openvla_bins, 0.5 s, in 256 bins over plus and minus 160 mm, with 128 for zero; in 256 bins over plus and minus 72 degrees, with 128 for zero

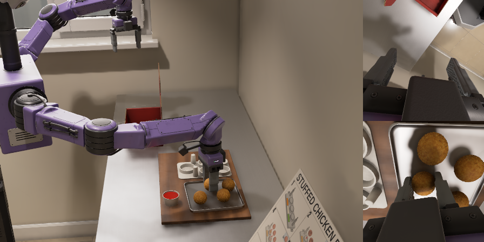R 94 203 1604, 3 91 41, 32 38 -87, 40. L -229 -311 2075, 3 91 41, -89 21 -40, 94. Base. Camera 880, -3 -91 -41

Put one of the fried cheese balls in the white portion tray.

143 65 168 129 129 126 104 128 128 128 128 128 128 255 128 128 128
